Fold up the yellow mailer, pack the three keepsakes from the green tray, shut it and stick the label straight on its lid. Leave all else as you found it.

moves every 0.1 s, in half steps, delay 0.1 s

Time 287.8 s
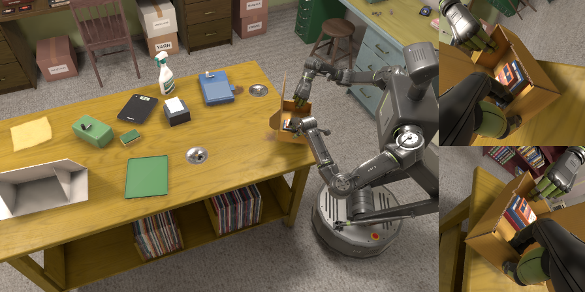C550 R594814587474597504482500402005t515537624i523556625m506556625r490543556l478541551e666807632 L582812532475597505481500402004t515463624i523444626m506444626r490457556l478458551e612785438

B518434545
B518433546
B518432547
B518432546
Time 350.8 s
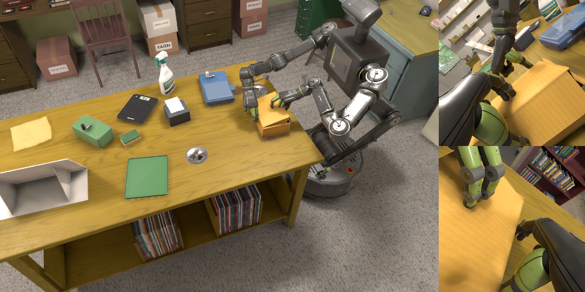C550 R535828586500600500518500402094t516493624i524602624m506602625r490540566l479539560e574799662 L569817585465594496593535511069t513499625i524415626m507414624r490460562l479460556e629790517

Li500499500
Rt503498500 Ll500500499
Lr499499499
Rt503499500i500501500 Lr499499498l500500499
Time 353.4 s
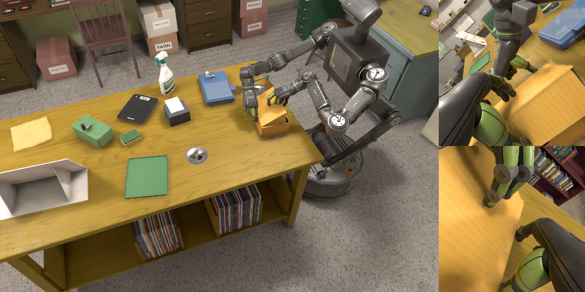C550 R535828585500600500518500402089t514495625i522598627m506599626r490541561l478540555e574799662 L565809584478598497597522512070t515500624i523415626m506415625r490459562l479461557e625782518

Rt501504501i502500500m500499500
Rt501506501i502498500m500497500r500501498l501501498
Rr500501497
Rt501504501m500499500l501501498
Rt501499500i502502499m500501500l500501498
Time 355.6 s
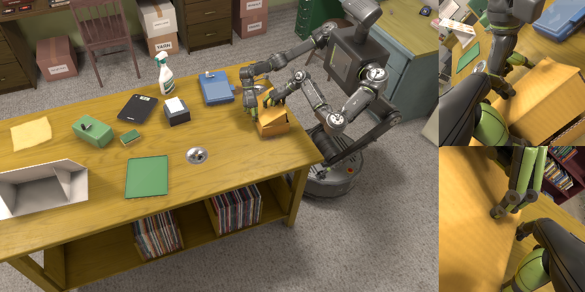C550 R535828586500600500518500402093t514494625i524603624m507601626r490540566l479539560e574799662 L562812583492600499599508512077t515503624i524411626m506410625r490459565l478461559e623781519

Lt501489501i499508500m500504500r500500499l501500499
Rt503495499i502504499 Lt501488501i499510500m500505500r500500497l501500497
Ri502503500 L498496501t501486501m500505500
Ri501500501 Lt501485501i500507500m500504500r500500497
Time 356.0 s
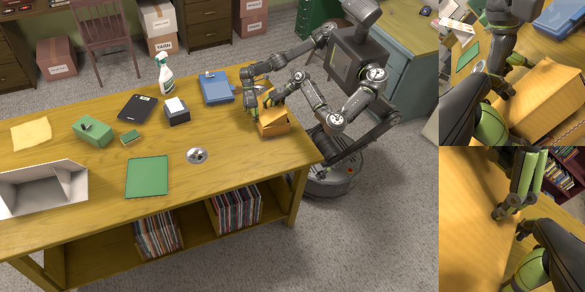C550 R535828586500600500518500402096t515492624i525607622m507601626r490540566l479539560e574799662 L561812583492600499599508512072t514500624i524413626m506413625r490460565l479461558e623781519

Rt502498499 Li500507499m500504499r500500497l500500498
Ri500499501 Lt502491500i500505499m500502499l501499498
Rt501499499i499498501 Lt502496500i499503500m500501500r500500497l501499498
Ri499498501 Lt501498500i499502500m500499500l500499498
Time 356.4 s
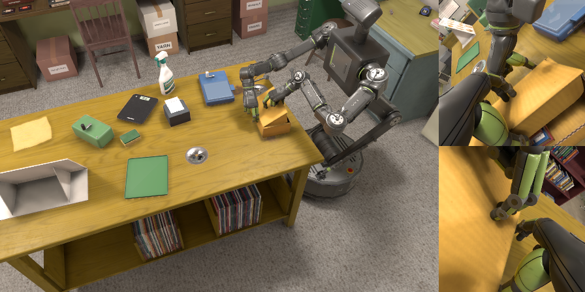C550 R535828585500600500518500402096t517491624i525605624m507601626r490540566l479539560e574800662 L561812583492600499599508512063t514495625i524416625m506416625r490460561l479460555e623781519

Rt500499500i499497501 L504502502500500503500t501499500i500501500r500500499l500500499
Rt499499500 L514512504498500510500t500498500i500501500m500500499r500500501l500501501
Ri500498501 L521516503498500513500t500499501i500499500m500499500
Ri500498501 L521514503t500501501i500497500m500497500l500500501
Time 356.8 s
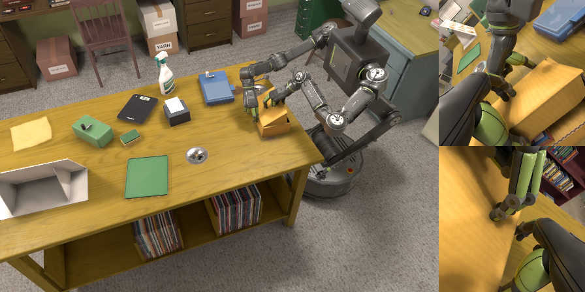C550 R535828585500600500518500402096t516491624i524603625m507601626r490540566l479539560e575800662 L563813584487599498598513512069t514499624i524414625m506414624r490460560l479460554e624783518

Rt499502501 L514508504500500500500t500505501i500490500m500491501r500500501l500500501
L508504503501500492500t500512498i500479498m500480500r500500502l500500502
L507500502501500483500t501512497i499481497m500478499
L507496502503500476500t501507498m500485499r500500502l500500502
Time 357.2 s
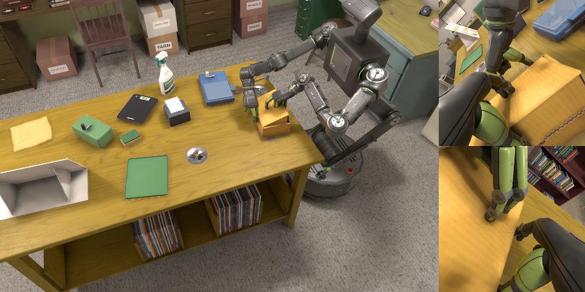C550 R535828585500600500518500402095t515491624i524601626m507601626r490540566l479539560e574800662 L565815584487599498598513512088t514506625i524402625m506403625r490460562l478461556e625784518

L508496503502500475500i499500500m500498500r500500502l500500502e487482506
L508500503502500477500t500499501i500501501m500504501r500500502
L510504502501500480500r500500502l500500502
L510506502501500483500m500504501
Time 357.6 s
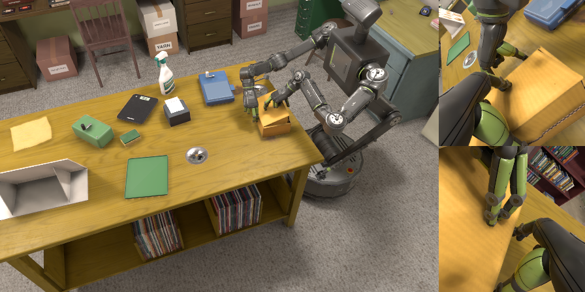C550 R535828585500600500518500402094t515493624i524601626m507601626r490540566l479539560e574800662 L567815585504600500599496512096t515513623i523393624m506390625r490460564l478461558e622781520

L507506502502500487500r500500501l501500501
L506510500m500504500
L503512500m500503500
L503508500
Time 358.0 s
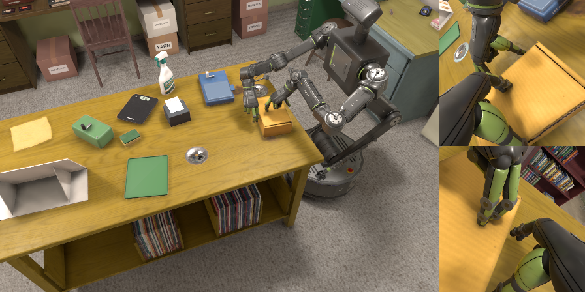C550 R535828585500600500518500402094t515493624i524601626m507601626r490540566l479539560e574800662 L568817585513599502598487512096t515512623i523394624m506393625r490460566l479461559e622782521

Lm500502501
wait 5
Lm500501501
hold
hold
L503504500m500501501
hold
hold
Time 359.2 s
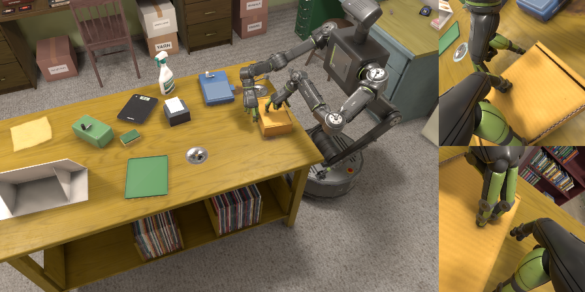C550 R535828585500600500518500402094t515493624i524601626m507601626r490540566l479539560e574800662 L568817585513599502598487512096t515512623i523394624m506394625r490460566l479461559e622782521

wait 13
Lm499500500
hold
hold
hold
hold
hold
Lm500501500
hold
hold
hold
Lm500500501
hold
hold
hold
hold
hold
hold
hold
R499456514486506496500t500501500m500499500 L503464495500504503500t500495502i500503501m500503501
R494414532473514494500t500511500i500490500m500489500 L507426486501508510500t500484501i500516501m500512500
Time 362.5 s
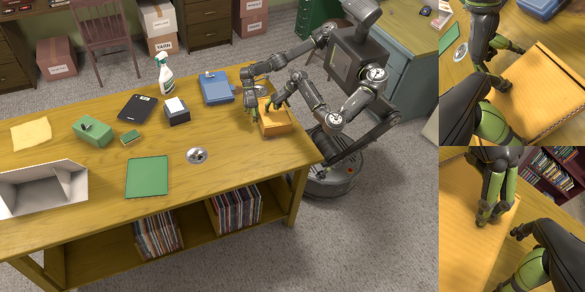C550 R535828586500600500518500402094t515493624i524601626m507601626r490540566l479539560e574800662 L569817585513599502598487512096t515512623i523394624m506394625r490460566l479461559e622782521

R488406556469518492500 L512410474500510516500t500485501
R487420573468518491500t500510499i500491499m500489499 L516418457499510514500t500490500i500512500m500510499
R481436585468516491500t500509499i500492499m500488499 L517430440499510514500i500511500m500512500
R478448593468516491500t500511500i500490500m500488500 L519444428500510516500t500498499i500513500m500512500e569476440
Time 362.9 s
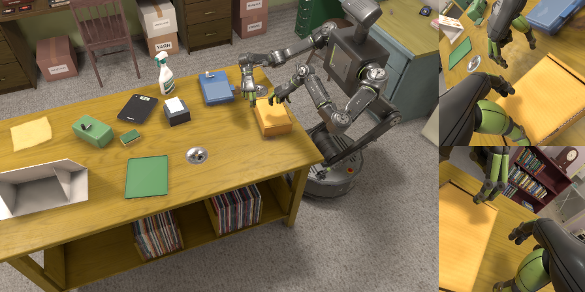C550 R533810595504598478506478403072t515504625i524591626m507590625r490540566l479539560e574802674 L570801579503600501600497505074t515497626i523410625m506406625r490460566l479461559e626775514

R478458596468516491500t500513500i500488500m500488500 L522458422502510514500t500499498i500512500m500512500
R476464600468518491500t500512500i500488500m500489500 L523466417502510514500t500492499i500505500m500512500
R476470603468518491500t500509500i500490500m500495500 L524476412500510516500t500490500i500504500m500505500
R477476602471516491500t500502500i500495500m500496500 L524486412499508514500t500489500m500505500
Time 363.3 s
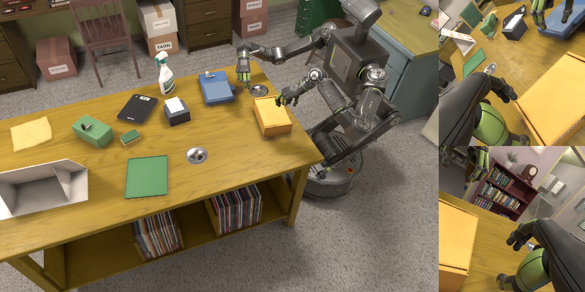C550 R527800615506589455491455411044t515518624i524577626m507575625r490540566l479539560e578807689 L574791562492600501600508498056t515493625i523423625m506421625r490460566l479461559e644772502

R476482603471516491500t500502500i500497500 L523492411499508514500t500498500
R476484598471516491500i500498500m500498500 L521496415501510513500t501488498i500508499m500509498r500499498l500500498
R484490567479510494500t501508499i499495499m499495499r500500498l500500498 L515498442501506510500t500498500i500501500m500501500r499500500l500501500
R493496535490504498500t500502500i500498500m500499500r500501500l500499500 L509498471500502506500t501486498i500506499m500506499r500500499l500500499
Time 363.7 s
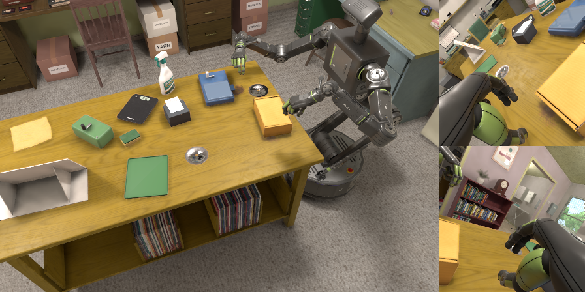C550 R521795636505576435477438425035t515521624i524571626m507571625r490540566l479539560e584811699 L579789543482598502598519490042t515484624i523427625m506427625r490460565l479461559e668771494

R499500511497502500500t500499500i500501500m500501500r500500501 L504498489t500501501i500496501m500497501r500500502l500500501
Rr500500501l500500501 L500498497r500500501
Rt500498500 Lt499505501
Li500499500
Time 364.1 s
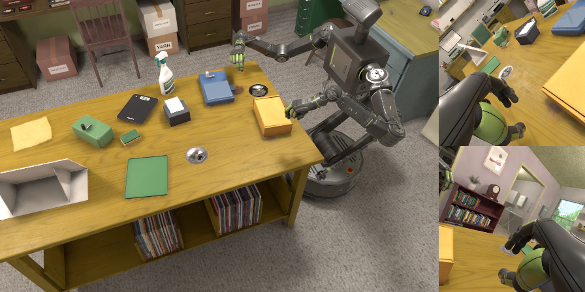C550 R520795641504572431474434429033t515523624i524570625m506570625r490540566l478539560e585812701 L580789539479598502597521489036t515478624i523427626m506428625r490460566l479461559e673771494

hold
hold
B500499500
B500495500
B500490501
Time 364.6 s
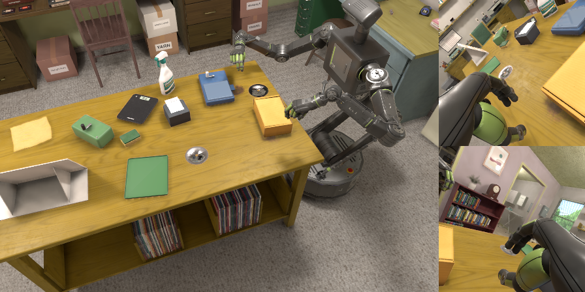C550 R520795641504573431474434429034t515522624i524571625m506571625r490540566l478539560e585812701 L580789539479598502597521489039t515480625i523426626m506426625r490460566l479461559e673771494

B500484502
R500498506 B500478502
B500473502
B500468503
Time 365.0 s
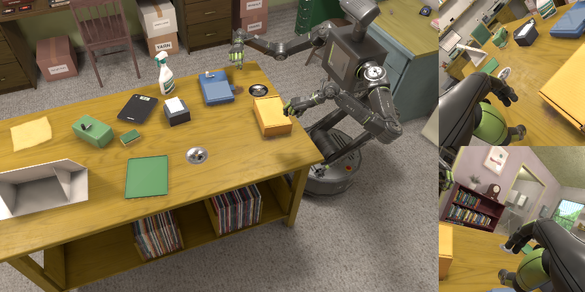C550 R518795646504573432475434429034t515522624i524571625m506571625r490540566l478539560e583812707 L579789544479598502597521490039t515480625i523426626m506426625r490460566l479461559e671771500

B501463504
B501459504
B500455504
B500451505
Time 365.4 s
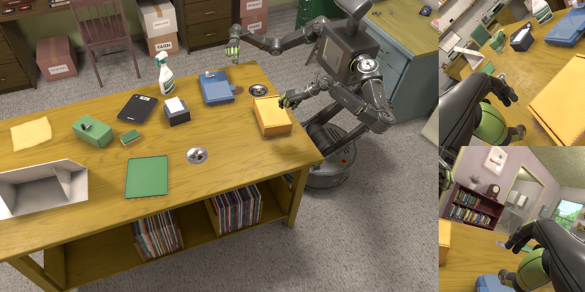C550 R512795659505573432476434429034t515522624i524571625m506571625r490540566l478539560e576811720 L574789558479598502597521491039t515480625i523426626m506426625r490460566l479461559e667771515

B500447505
B501443505
B501440505
B501438506
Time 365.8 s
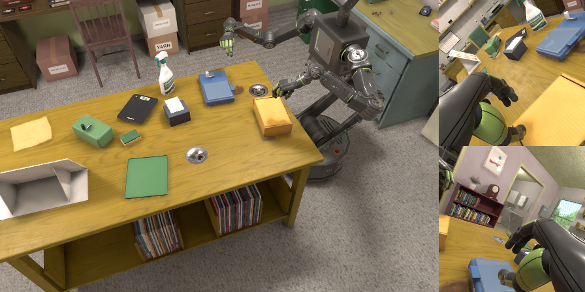C550 R503795682506573432477434428034t515522624i524571625m506571625r490540566l478539560e565811747 L567789582479598501597521493039t515480625i523426626m506426625r490460566l479461559e660771543

B500434506
B500433507
B501431507
B501431507
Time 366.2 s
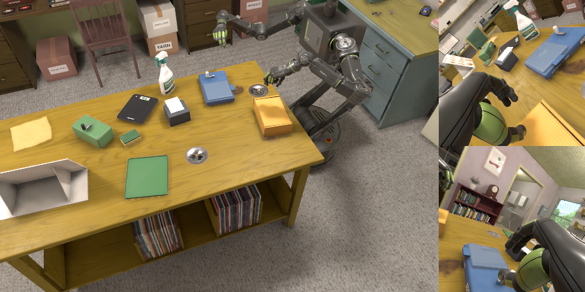C550 R494795702507573432478434428034t515522624i524571625m506571625r490540566l478539560e556812766 L559789604479598501598521494039t515480625i523426626m506426625r490460566l479461559e654771563

B501429506
B501429506
B501428507
B500429507
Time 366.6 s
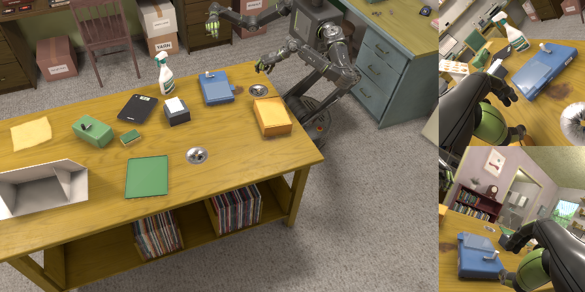C550 R482795728509573432479434427034t515522624i524571625m506571625r490540566l478539560e543811793 L549789631479598501598521496039t515480625i523426626m506426625r490460566l479461559e645771592

B500429507
B501431506
B501432506
B500435506
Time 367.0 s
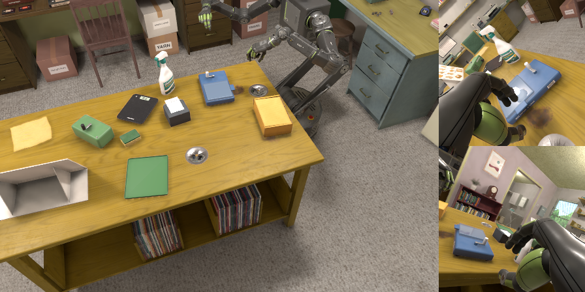C550 R468795757510573432481434427034t515522624i524571625m506571625r490540566l478539560e526811825 L537789661479598500598521498039t515480625i523426626m506426625r490460566l479461559e633771628

B500437506
B501441506
B501443506
B501446505
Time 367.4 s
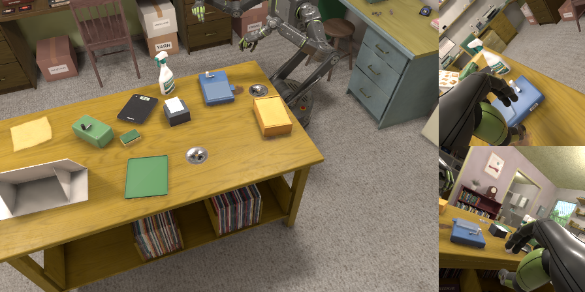C550 R457795779512572432482434427034t515522624i524571625m506571625r490540566l478539560e514812848 L528789684479598499598521500039t515480625i523426626m506426625r490460566l479461559e624771652

B500450504
B500455504
B500460504
B500464504
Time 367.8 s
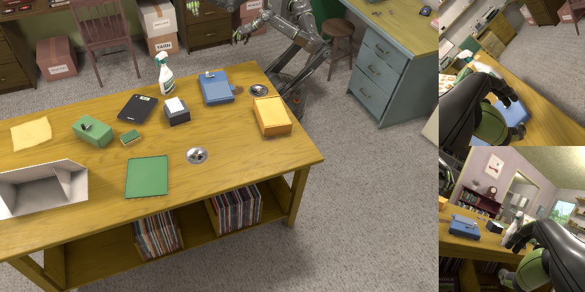C550 R448795796513572432483434427034t515522624i524571625m506571625r490540566l478539560e504812865 L520789703479598499598521501039t515480625i523426626m506426625r490460566l479461559e617771671

B500468503
B501474502
B501479502
B500484502
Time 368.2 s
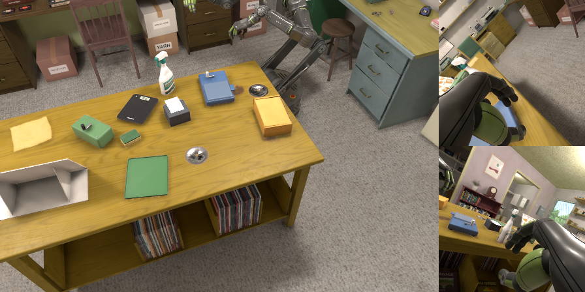C550 R442795807513572432484434426034t515522624i524571625m506571625r490540566l478539560e498812875 L515789714479598499598521502039t515480625i523426626m506426625r490460566l479461559e613771681

B500489501
hold
B501498502
B504496506
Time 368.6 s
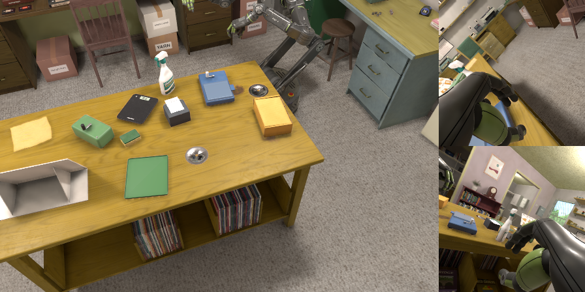C550 R440795810513572432484434426034t515522624i524571625m506571625r490540566l478539560e497812877 L513789717479598499598521503039t515480625i523426626m506426625r490460566l479461559e612771684

B510491512
B515487517
B519483523
B524479528
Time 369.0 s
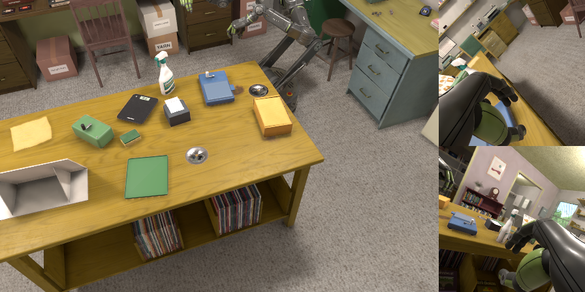C550 R435795805516573433487434426034t515522624i524571625m506571625r490540566l478539560e486811874 L512789715479598498598521507039t515480625i523426626m506426625r490460566l479461559e611771687

B529476533
B532473538
B536470542
B539467546
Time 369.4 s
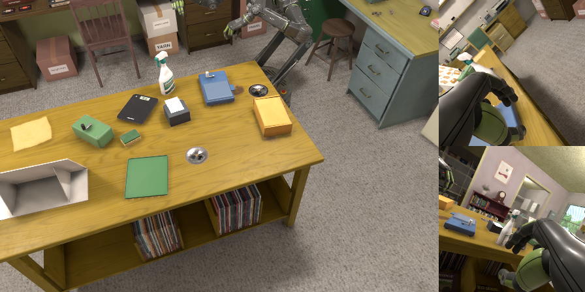C550 R420795792523573435495434425034t515522624i524571625m506571625r490540566l478539560e463811866 L506789711479598496596521517039t515480625i523426626m506426625r490460566l479461559e607771694

B543464550
B546462553
B549460556
B551459559
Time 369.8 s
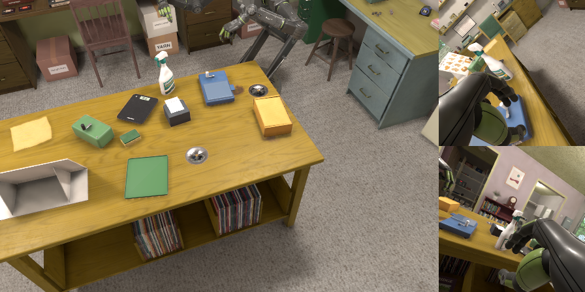C550 R402795771533573440507434425034t515522624i524571625m506571625r490540566l478539560e431811850 L499789704480598493592521532039t515480625i523426626m506426625r490460566l479461559e601771703

B553458562
B554457562
B555455563
B557454565
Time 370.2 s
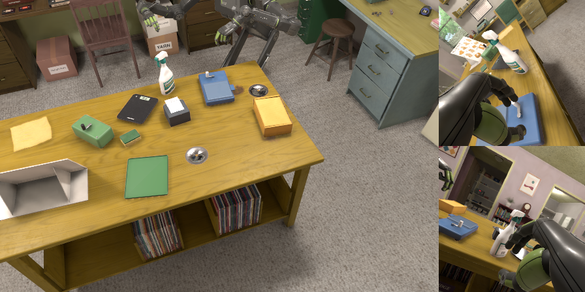C550 R386795745542573446519434427034t515522624i524571625m506571625r490540566l478539560e406811831 L493789695482598490586521547039t515480625i523426626m506426625r490460566l479461559e595771711

B557454567
B557455565
B557455565
B555456563
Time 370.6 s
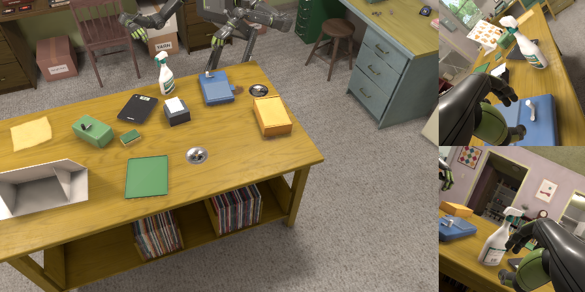C550 R373795711552573455533434432034t515522624i524571625m506571625r490540566l478539560e375811799 L488789684484598486575521563039t515480625i523426626m506426625r490460566l479461559e585771719

B553457562
B552458560
B549459557
B547461554
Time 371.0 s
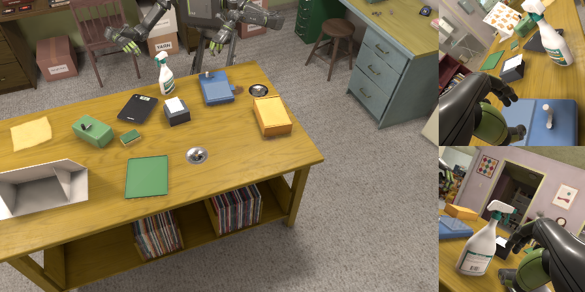C550 R366795673561573468547434441034t515522624i524571625m506571625r490540566l478539560e348811756 L484789671488598483560521577039t515480625i523426626m506426625r490460566l479461559e571771726

B544464552
B541466548
B537469543
B534472539
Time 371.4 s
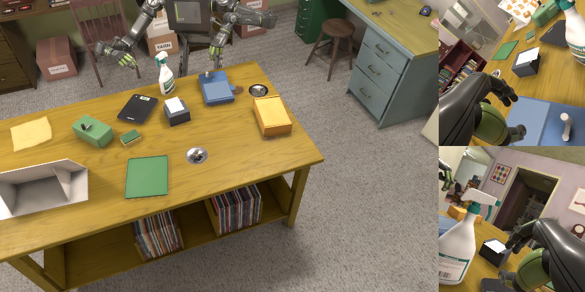C550 R367795648565573476555434448034t515522624i524571625m506571625r490540566l478539560e338811732 L484789662490598482549521585039t515480625i523426626m506426625r490460566l479461559e563771728

B529476534
B525479530
B520482525
B516485520
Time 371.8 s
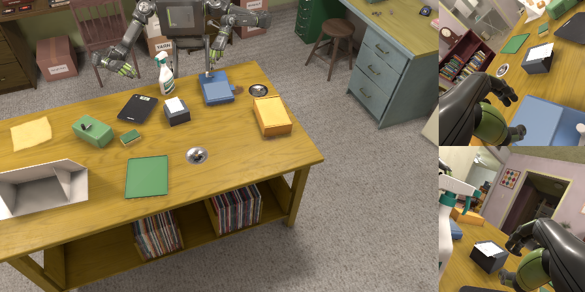C550 R369795628567573483560434454034t515522624i524571625m506571625r490540566l478539560e332812709 L485789655492598481540521589039t515480625i523426626m506426625r490460566l479461559e556771730

B512489514
B507494508
hold
hold
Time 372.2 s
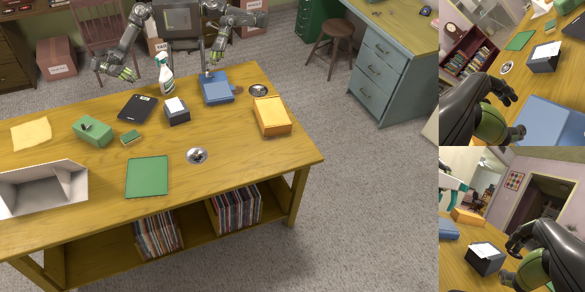C550 R371795620568573486562434457034t515522624i524571625m506571625r490540566l478539560e330812699 L485789652493598481535521591039t515480625i523426626m506426625r490460566l479461559e553771730

hold
hold
hold
hold
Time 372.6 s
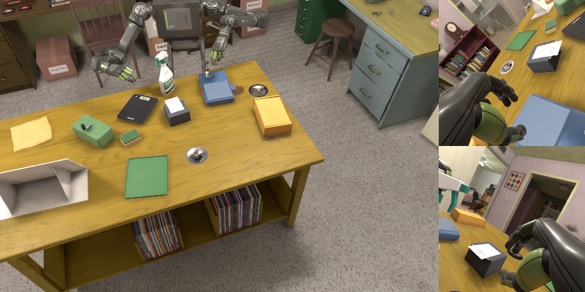C550 R372795621567573486562434457034t515522624i524571625m506571625r490540566l478539560e330812699 L485789652493598480535521591039t515480625i523426626m506426625r490460566l479461559e553771730

hold
hold
R533528501502502496500
R570560498502504493500
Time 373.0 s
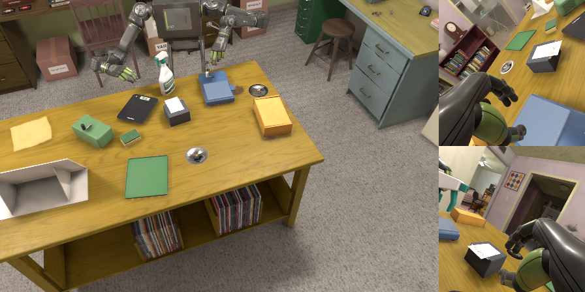C550 R372795620568572486562434457034t515522624i524571625m506571625r490540566l478539560e330811699 L485789652493598480535521591039t515480625i523426626m506426625r490460566l479461559e553771730

R587568493502506490500
R589560489502506490500
R590550485502506490500
R583540483501506492500
